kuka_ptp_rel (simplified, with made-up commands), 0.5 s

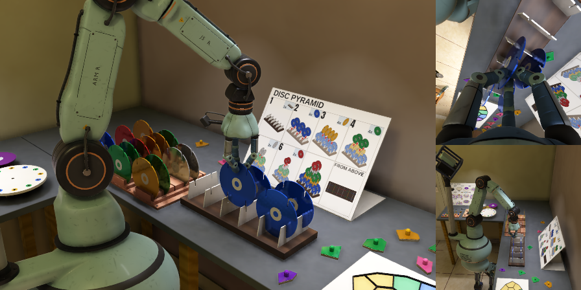R joints 97 11 120 11 51 -29, -54 -386 166, 0 1 -100, 25 -97 -1, 0, tips 0 -8 146, 5 4 145, -5 4 146. Torso joints 257. Base. Camera -989 232 687, 79 -47 -38, -51 -86 1

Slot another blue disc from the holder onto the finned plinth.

PTP_REL {A1 -0.68, A2 3.12, A3 2.14, A4 1.14, A5 -5.25, A6 -0.93}
GRIP(22.0)
SET_index({index_x -4.0, index_y 3.7, index_z -1.3})
SET_middle({middle_x 3.1, middle_y 4.8, middle_z -1.2})
